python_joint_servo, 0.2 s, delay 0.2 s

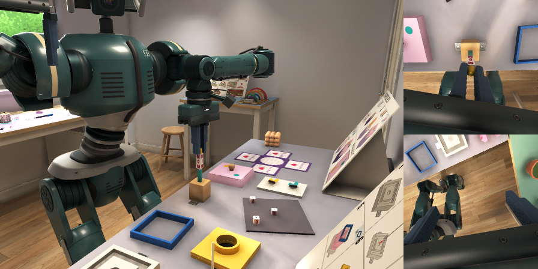R joints 22 127 11 122 -41 98 -149, 254 -330 1195, 0 0 -100, 0 -100 0, 110. L joints 94 29 -91 125 -87 88 92, 318 59 964, 1 0 -100, -8 -100 0, 13. Torso joints 386. Base. Camera 780 -523 1199, -59 76 -26, 79 62 0
right.servo_j([0.390, 2.225, 0.194, 2.123, -0.713, 1.713, -2.594])
right.gripper.move(0.110)
left.servo_j([1.638, 0.500, -1.595, 2.188, -1.527, 1.540, 1.609])
left.gripper.move(0.013)
torso.move(0.386)
base.move(0.000, 0.000, 0.000)

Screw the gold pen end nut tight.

right.servo_j([0.390, 2.226, 0.194, 2.121, -0.712, 1.715, -2.594])
left.servo_j([1.634, 0.503, -1.589, 2.188, -1.525, 1.543, 1.103])
left.gripper.move(0.000)
